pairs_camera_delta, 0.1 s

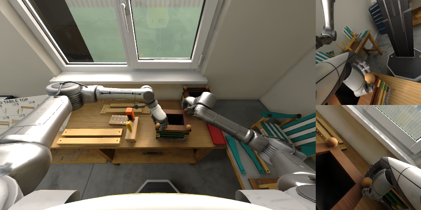R 206 38 760, 0 66 75, -27 -73 63, 32, tips 15 27 134, 25 74 135, 7 75 136, -11 71 132. L 3 132 678, 0 66 75, -71 -53 46, 31, tips 15 -27 133, 25 -75 135, 7 -74 135, -11 -71 131. Base. Head 0 49. Camera 786, 0 -66 -75

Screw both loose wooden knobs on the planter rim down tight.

R: position x=+0 y=+0 z=+0 rotation rx=-0.1 ry=-5.3 rz=-6.0 grip=+1 thumb thumb_x=+0 thumb_y=-1 thumb_z=+0 index index_x=+0 index_y=+1 index_z=+0 middle middle_x=+0 middle_y=+1 middle_z=+0 ring ring_x=+0 ring_y=+3 ring_z=+0 | L: position x=+0 y=+0 z=+0 rotation rx=-0.1 ry=-5.3 rz=-6.0 grip=+1 thumb thumb_x=+0 thumb_y=+0 thumb_z=+0 index index_x=+0 index_y=-1 index_z=+0 ring ring_x=+0 ring_y=+0 ring_z=+0 | base forward=+0 left=+0 turn_left=+0.0 | head pan=-0.2 tilt=+0.0
